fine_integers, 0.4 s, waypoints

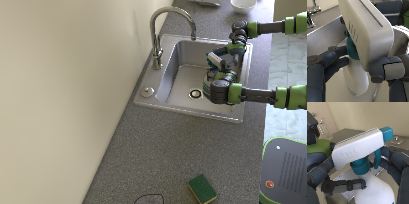R 548 72 1057, 45 88 -15, 87 -47 -17, 69, tips 0 -44 145, 12 42 147, -12 42 146. L 548 78 1016, 56 -70 -45, -78 -62 -1, 23, tips 0 19 145, 12 -20 146, -12 -21 146. Camera 323 1001 1954, 34 -54 -77, -90 -42 -10
54845,7159,105670,-17223,-8594,-13363,6891,0,-4429,14473,1152,4170,14652,-1152,4174,14647,54833,7769,101625,21073,-10325,13148,2253,0,1912,14477,1152,-1955,14555,-1151,-2148,14626

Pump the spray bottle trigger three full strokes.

55086,6939,105726,-17208,-8626,-13400,7269,0,-4686,14472,1151,4398,14657,-1152,4405,14653,54786,7892,101774,21082,-10312,13133,792,0,-457,13434,1152,250,13628,-1152,130,13737
